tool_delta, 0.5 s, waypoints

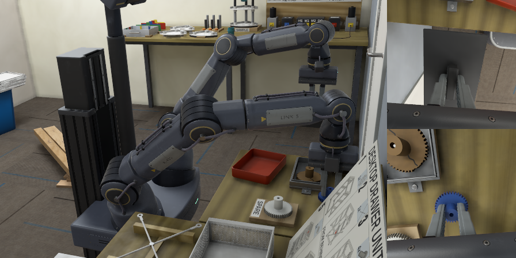R 314 561 915, 0 100 0, 94 0 -34, 19. L 366 455 1264, 0 100 0, -94 0 34, 15. Base. Camera 598, -2 38 92, 100 5 0

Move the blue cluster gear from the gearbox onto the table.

R501500503500500501519 L500500500500500500486 B500500500
